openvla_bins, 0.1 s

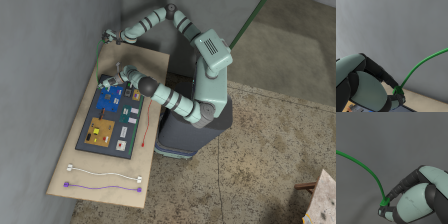R -403 -451 1231, -68 42 61, -61 -78 -13, 4, tips 13 28 104, 13 53 106, 5 38 53. L -400 -153 1143, -75 18 63, 48 -50 72, 4, tips 13 -29 103, 13 -53 105, 5 -38 52. Base. Camera 1960, 21 -42 -88

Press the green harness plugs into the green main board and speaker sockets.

127 128 134 119 127 134 0 128 128 128 128 128 128 128 128 128 132 124 132 147 113 124 0 128 126 127 127 129 127 128 128 128 128 128 128
